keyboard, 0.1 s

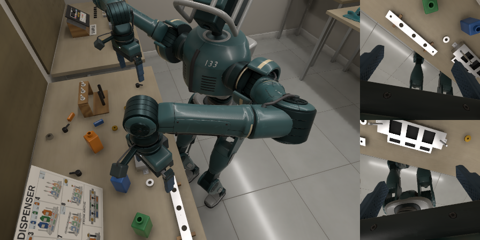R -191 473 674, 0 100 0, -68 0 73, 110. L -77 497 271, 0 100 0, -68 0 73, 110. Base. Camera 1687, -1 74 67, 100 2 0

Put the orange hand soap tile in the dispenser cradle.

B 4 -1 1.1
